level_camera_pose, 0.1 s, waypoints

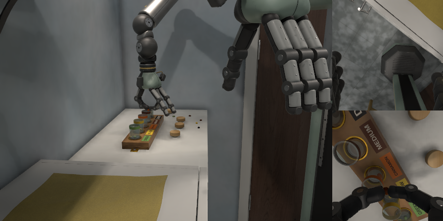R -67 271 1074, 1 100 -1, 83 -1 -55, 3, tips 0 -13 128, 23 93 137, 0 8 130, -23 93 137. L 129 70 391, 0 100 0, -41 0 91, 126, tips 0 76 145, 23 -74 147, 0 -74 147, -23 -74 147. Base. Camera 360, 0 25 97, 100 2 0
R483568518501600499583499445003t500500500i500500500m500500500r500500500 L532518348500600500459500591126t500500500i500500500m500500500r500500500 B500500500

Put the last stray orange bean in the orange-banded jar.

R480569519502600499582498443000t500501499m500499500 L532517348500600500459500591126 B499500500
